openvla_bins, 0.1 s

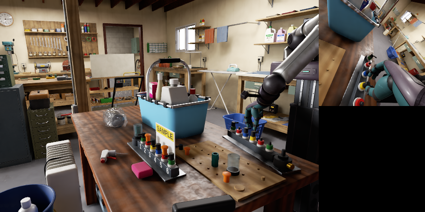R 420 91 968, 7 97 25, -9 -25 96, 26, tips 15 27 124, 24 67 125, 6 68 125, -10 40 63, -22 40 57. Base. Camera 435, -3 -97 -22

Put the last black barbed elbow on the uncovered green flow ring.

112 128 129 127 126 129 69 128 128 128 128 128 128 128 128 128 128 128 129 128 128 128 128 128 128
